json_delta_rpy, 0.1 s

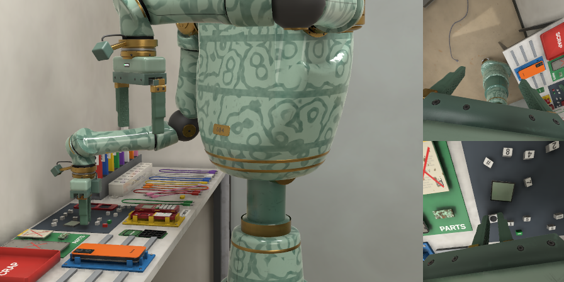R 298 -410 26, 1 0 -100, -67 -74 0, 17. L 442 134 360, 0 0 -100, 0 -100 0, 110. Base. Camera 1001 1070 503, -60 -78 -16, -79 61 0

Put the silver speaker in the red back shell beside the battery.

{"right": {"position": {"x": -11.0, "y": 2.5, "z": 11.1}, "rotation": {"roll": 0.0, "pitch": -0.1, "yaw": -0.5}, "grip": 0.10}}
